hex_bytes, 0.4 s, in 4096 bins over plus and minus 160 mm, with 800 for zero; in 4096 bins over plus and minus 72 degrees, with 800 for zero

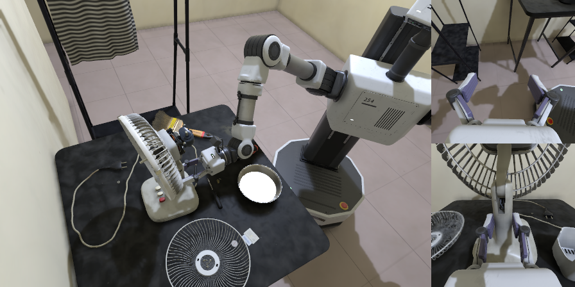R -36 688 437, -85 7 -51, -51 0 86, 35. L 844 738 278, -81 51 -28, -31 2 95, 96. Camera 1533, 8 77 64, 100 -10 0

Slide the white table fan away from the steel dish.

81680E8E7800800800B7F800800800800800800000
